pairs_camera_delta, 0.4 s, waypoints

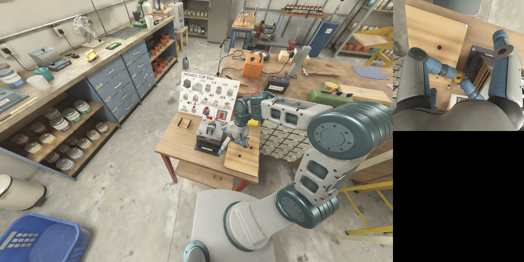R 198 58 720, 0 60 80, -67 -59 45, 15, tips 0 -17 127, 98 0 156, 0 18 127, -98 0 155. Base. Camera 748, 0 -60 -80

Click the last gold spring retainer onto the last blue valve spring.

position x=-69 y=-85 z=-3 rotation rx=+0.1 ry=+0.9 rz=+1.4 grip=-14 thumb thumb_x=+0 thumb_y=+2 thumb_z=-2 index index_x=+0 index_y=+0 index_z=-1 middle middle_x=+0 middle_y=-4 middle_z=-2 ring ring_x=+0 ring_y=+0 ring_z=+0 | base forward=+0 left=+0 turn_left=+0.0
